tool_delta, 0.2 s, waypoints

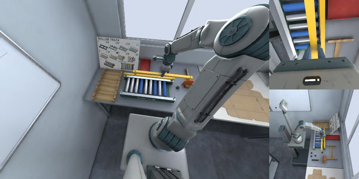R 222 548 482, 0 100 1, 14 -1 99, 21. Base. Camera 731, 0 85 52, 100 0 0

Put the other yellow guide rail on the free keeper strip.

R537448500501500500479 B500500500
